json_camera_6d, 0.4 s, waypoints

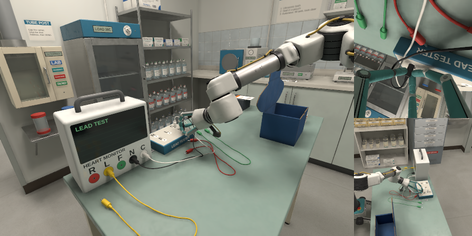R 22 39 793, -45 23 86, -86 14 -49, 6, tips 0 -20 197, 4 1 201, -4 1 200. Base. Camera 387, -4 -93 -36
{"arm": {"position": [0.022, 0.039, 0.793], "rotation": [0.236, 0.963, -0.133, -0.862, 0.144, -0.487], "gripper": 0.006, "thumb": [0.000, -0.020, 0.197], "index": [0.004, 0.001, 0.201], "middle": [-0.004, 0.001, 0.200]}, "base": [0.000, 0.000, 0.000]}

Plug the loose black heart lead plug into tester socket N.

{"arm": {"position": [0.023, 0.039, 0.793], "rotation": [0.236, 0.963, -0.132, -0.861, 0.144, -0.487], "gripper": 0.020, "thumb": [0.000, -0.036, 0.198], "index": [0.005, 0.004, 0.200], "middle": [-0.006, 0.003, 0.199]}, "base": [0.000, 0.000, 0.000]}
